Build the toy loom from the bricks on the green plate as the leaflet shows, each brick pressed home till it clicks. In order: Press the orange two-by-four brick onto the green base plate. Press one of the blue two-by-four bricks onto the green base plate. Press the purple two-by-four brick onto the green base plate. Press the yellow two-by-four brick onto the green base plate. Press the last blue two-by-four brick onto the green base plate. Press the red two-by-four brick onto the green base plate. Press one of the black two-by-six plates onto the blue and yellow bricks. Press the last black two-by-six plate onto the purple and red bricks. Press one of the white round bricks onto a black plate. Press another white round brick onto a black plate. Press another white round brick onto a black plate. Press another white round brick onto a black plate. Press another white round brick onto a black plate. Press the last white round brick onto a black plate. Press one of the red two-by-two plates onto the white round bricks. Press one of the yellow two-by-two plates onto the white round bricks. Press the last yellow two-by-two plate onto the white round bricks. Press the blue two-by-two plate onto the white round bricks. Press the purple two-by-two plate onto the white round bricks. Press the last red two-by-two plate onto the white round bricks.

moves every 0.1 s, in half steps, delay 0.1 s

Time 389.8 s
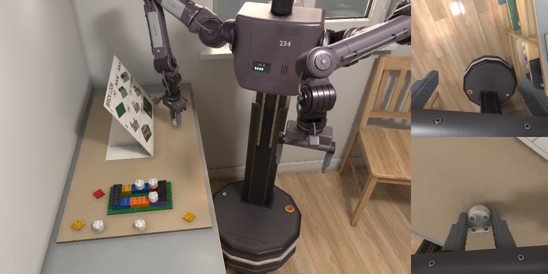C538 R462722559503600503435500576030e445582581 L559654414500600500404500529110e623569453

R504500448501538498500
R503498444500538500500
R503498442500538500500
R504498437500538498500
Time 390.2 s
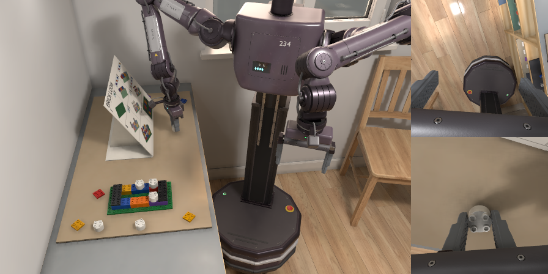C538 R462722547505600502459500591030e442587581 L559654414500600500404500529110e623569453

R503498432500538498500
R501496424500538500500
R500494414500538500500
R498494404500536500500
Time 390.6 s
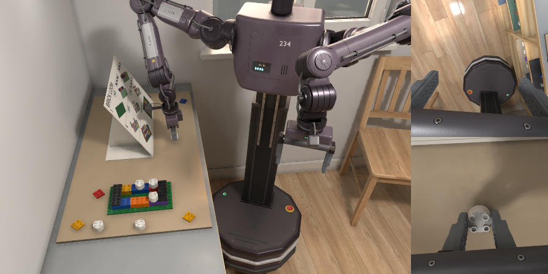C538 R462722531506600501487500599030e438596578 L559654414500600500404500529110e623569453

R494492397500532500500
R492490393500526502500
R488488394501520504500
R480486396501512504500
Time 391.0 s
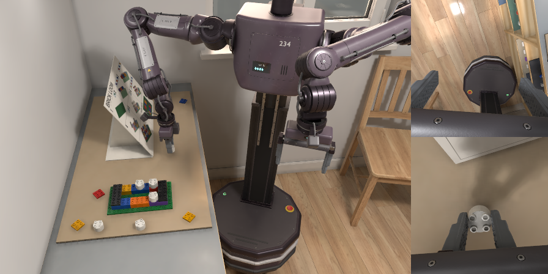C538 R460720507506600500509500600030e432611568 L559654414500600500404500529110e623569453

R470486398501506504500e490552429
R455488406499496506500e496540429
R442488411500488508500e499530433
R430488422500482510500
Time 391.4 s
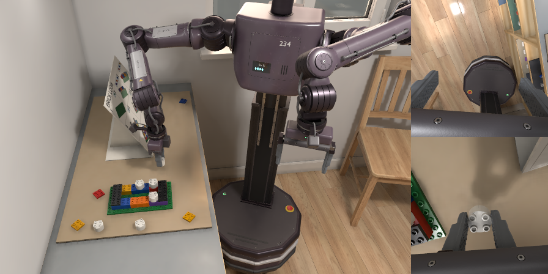C538 R451718485502600500510500599030e430622553 L559654414500600500404500529110e623569453

R418486431499478513500
R412488440498474511500
R411486445500472508500
R428484439499478504500
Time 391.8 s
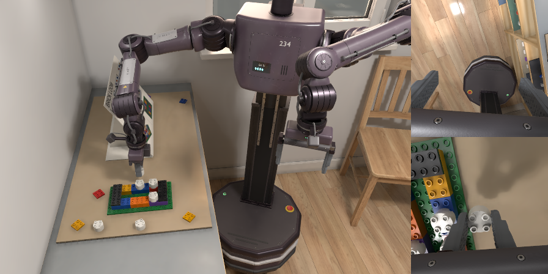C538 R432716471495600500493500600030e430626542 L559654414500600500404500529110e623569453

R454484435500488498500e511502434
R486496450501498494500e512498438
R509506469500506492500e510498455
R514508489501506494500
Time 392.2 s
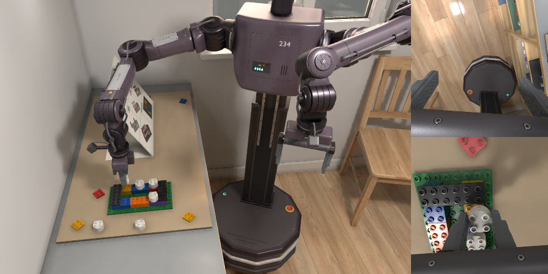C538 R423714458498600500486499599030e432626530 L559654414500600500404500529110e623569453

hold
hold
R502498501
hold
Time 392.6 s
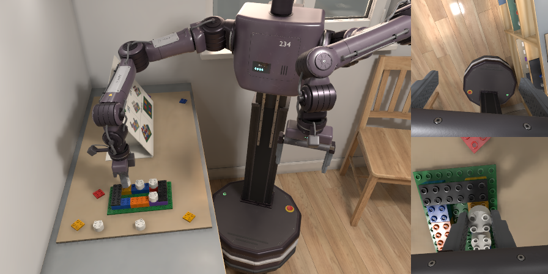C538 R424715458500600500488500599030e432626528 L559654414500600500404500529110e623569453

R502506501
R502512501
R502512501
R500508502
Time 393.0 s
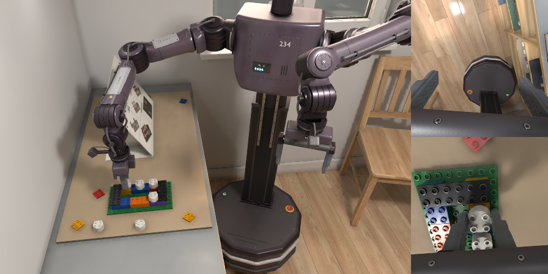C538 R424717457500600501488500599030e433627527 L560654414500600500404500529110e623569453

R500506502
R502506501
hold
hold
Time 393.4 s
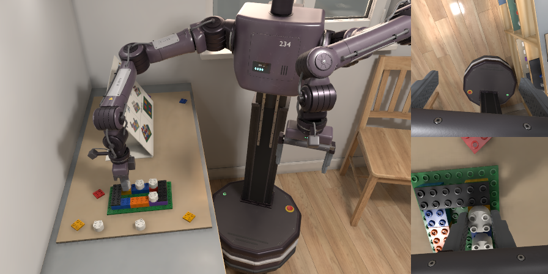C538 R424719457500600500488500599030e433627527 L560654414500600500404500529110e623569453

hold
R503508503
R503514503
R503518503
R503520503
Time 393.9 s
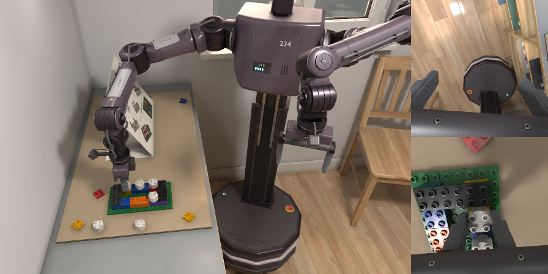C538 R424719457500600500488500599030e433628527 L560654415500600500404500529110e623569453

hold
hold
hold
hold
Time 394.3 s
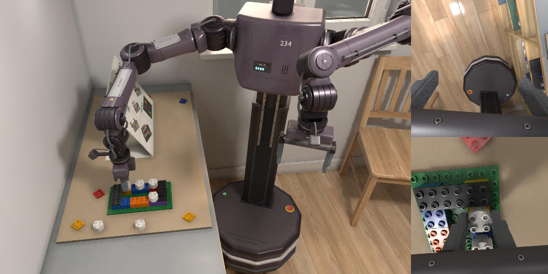C538 R424719457500600500488500599030e433628526 L560654415500600500404500529110e623569453

R503510503
R503500503500500500516
R503498503
hold
hold
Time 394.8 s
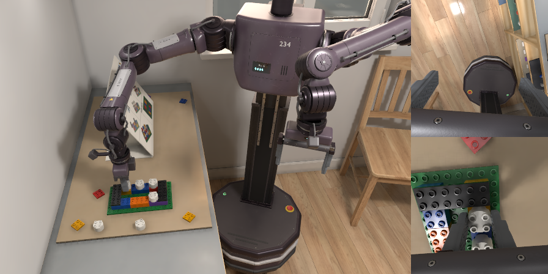C538 R424719457500600500488500599030e433628527 L559654414500600500404500529110e623569453

hold
hold
hold
hold
R502476501
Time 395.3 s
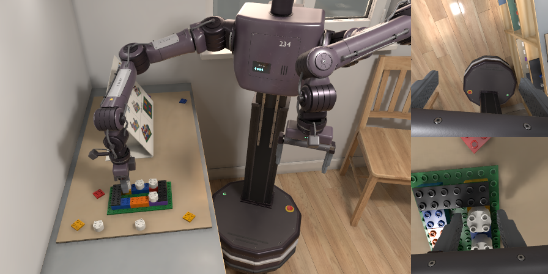C538 R424719457500600500488500599046e433628527 L559654414500600500404500529110e623569453

R501454504
R496442517500498500500e491468514
R492442537e487458526
R485454559500496500500e485462551
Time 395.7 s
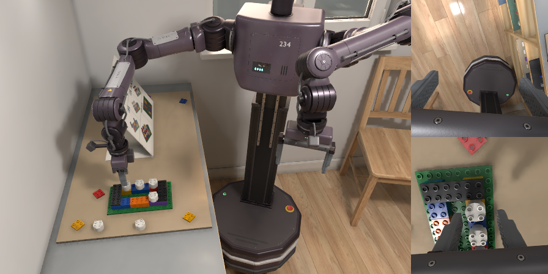C538 R423710460500600500487500599046e432624530 L559654414500600500404500529110e623569453

R483472576
R481490578500496500500
R483500570
R488510552
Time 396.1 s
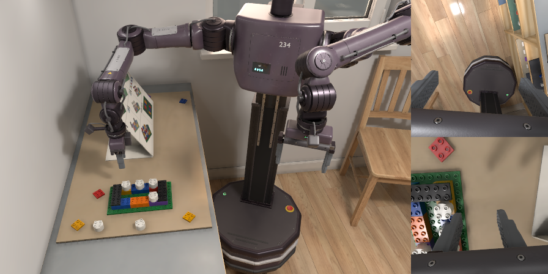C538 R419705475500600500484500599046e429618544 L559654415500600500404500529110e623569453

R493512532500498500500
R498508517
hold
hold
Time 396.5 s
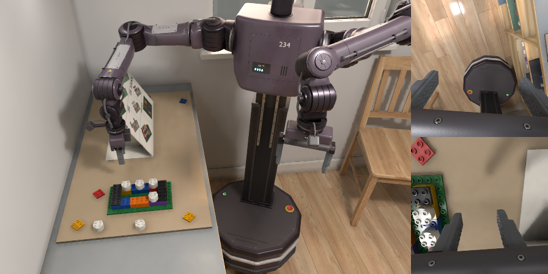C538 R418707481500600500483500599046e429617551 L559654414500600500404500529110e623569453

hold
B503501502
B510503510
B520506520
B530509529
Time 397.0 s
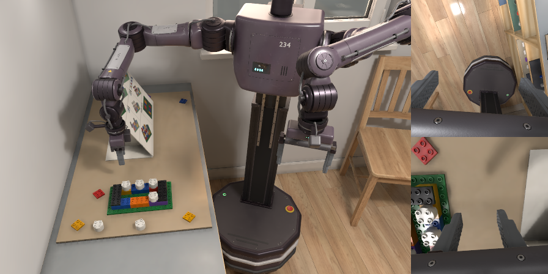C538 R418707479500600499482501598046e429617548 L561654414500600500404500528110e624569452

B537512536
B541514540
B542514542
B539513539
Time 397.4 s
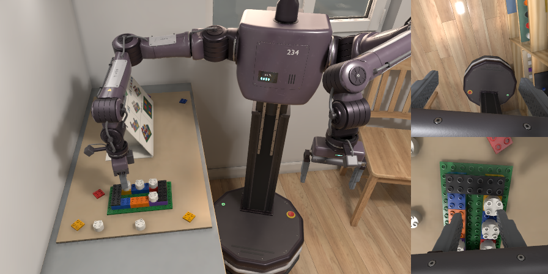C538 R427708447500600500472500596046e430617517 L575655396500600501402500518110e634569443

B534511534
B527509527
B518506518
B507503508
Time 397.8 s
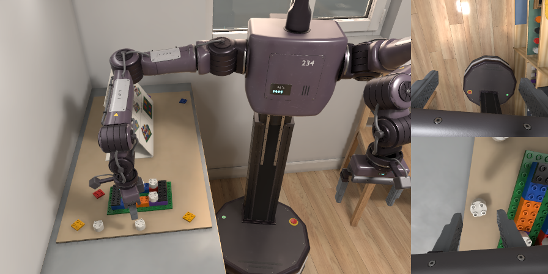C538 R439707417500600500462500593046e434617488 L592654383500600500400500508110e646569435

hold
hold
hold
R503500497
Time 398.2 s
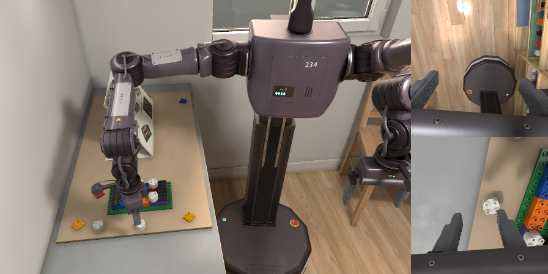C538 R441707414500600500461500592046e435617485 L594654382500600500400500506110e647569435

hold
hold
hold
hold
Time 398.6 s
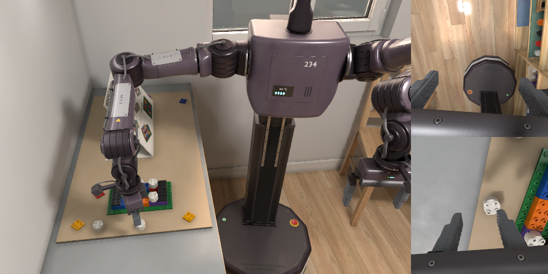C538 R441708413500600500461500592046e436617484 L594655381500600501400500506110e647569434

hold
R504512518500492500500
R505528532500484500500
R505534532500482502500
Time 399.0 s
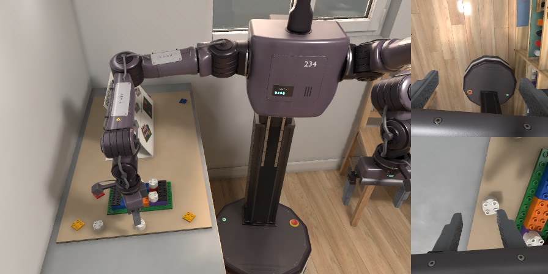C538 R441708415500600500459500591046e435617485 L594654382500600500400500506110e647569434

R503530524500484502500
R503518514
hold
hold
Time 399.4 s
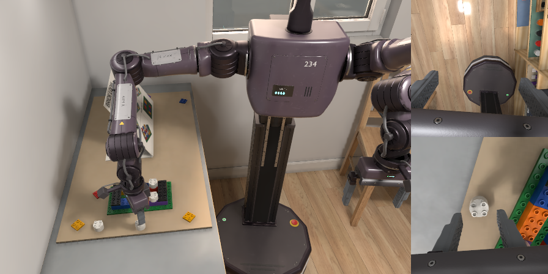C538 R442715420500600500449500586046e435617488 L594654382500600500400500506110e647569434

R504524501500500498500
R504546501
R502546501
R502534501498502500460
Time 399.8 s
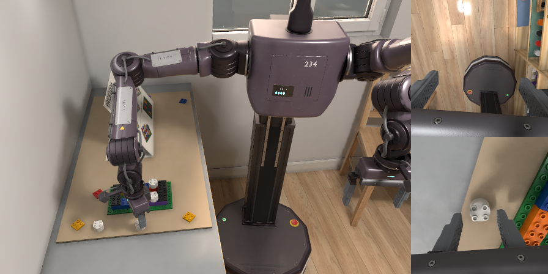C538 R442720420501600500449500586046e435619486 L594654382500600500400500506110e647569434

R504518501498502500460
R503506503500500500460
hold
R500498502500500500468
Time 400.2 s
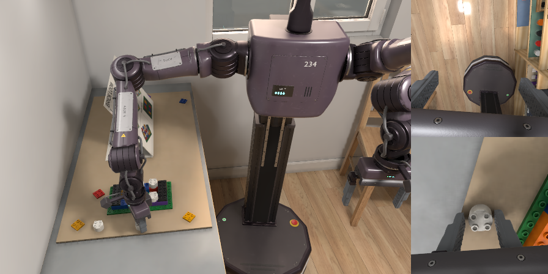C538 R442726420501600500450500586032e436620485 L594654382500600500400500506110e647569434

hold
hold
hold
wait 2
R502472501
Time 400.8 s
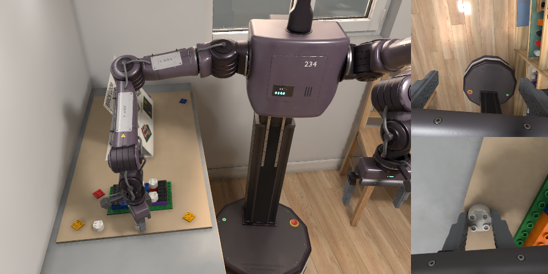C538 R442726420501600500450500586030e436620485 L594654382500600500400500506110e647569434

R502446501
R502434501
R502438508500502502500
R497454530500514500500
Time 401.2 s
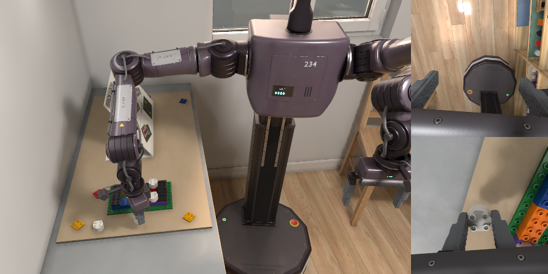C538 R442715420501600500450501586030e435618488 L594654382500600500400500506110e647569434

R492472553500526500500
R490486572500532500500
R490494580500536500500
R491504576500536500500
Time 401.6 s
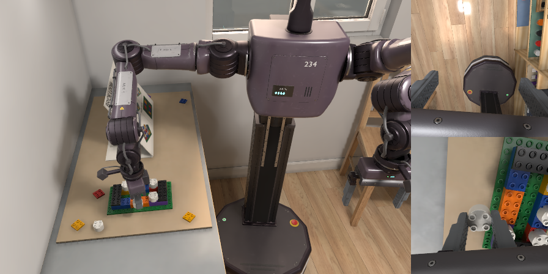C538 R440709432500600500468500595030e434614499 L594654382500600500400500506110e647569434

R493514565502532500500
R495524540500520500500
R498532517500510500500
R499522506
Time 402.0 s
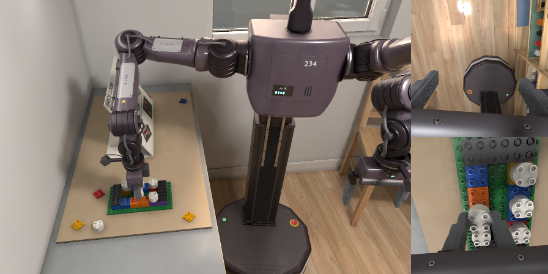C538 R439714443500600500487500599030e435610509 L594654382500600500400500506110e647569434

hold
hold
hold
hold
